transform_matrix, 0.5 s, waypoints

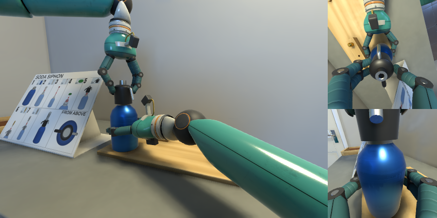R 512 312 78, 26 95 -17, 96 -27 0, 72, tips 0 -45 145, 12 43 146, -12 45 146. L 509 309 199, 0 0 -100, -90 44 1, 44, tips 0 30 145, 12 -31 146, -12 -31 147. Base. Head 23 8. Camera 187 36 196, 91 39 -15, 39 -92 0
right matrix: 0.042 0.964 0.264 0.512 0.169 -0.267 0.949 0.312 0.985 0.005 -0.174 0.078; gripper: 0.072; thumb: 0.000 -0.045 0.145; index: 0.012 0.043 0.146; middle: -0.012 0.045 0.146
left matrix: -0.436 -0.900 -0.005 0.509 -0.900 0.436 0.003 0.309 -0.001 0.006 -1.000 0.199; gripper: 0.044; thumb: 0.000 0.030 0.145; index: 0.012 -0.031 0.146; middle: -0.012 -0.031 0.147
base: 0.000 0.000 0.000
head: 0.403 0.146

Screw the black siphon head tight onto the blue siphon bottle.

right matrix: 0.042 0.964 0.263 0.512 0.168 -0.266 0.949 0.312 0.985 0.005 -0.173 0.079; gripper: 0.057; thumb: 0.000 -0.013 0.139; index: 0.012 0.017 0.140; middle: -0.012 0.017 0.142
left matrix: 0.104 -0.995 -0.002 0.509 -0.995 -0.104 0.005 0.308 -0.005 0.001 -1.000 0.223; gripper: 0.058; thumb: 0.000 0.038 0.145; index: 0.012 -0.037 0.146; middle: -0.012 -0.038 0.147
head: 0.401 0.146
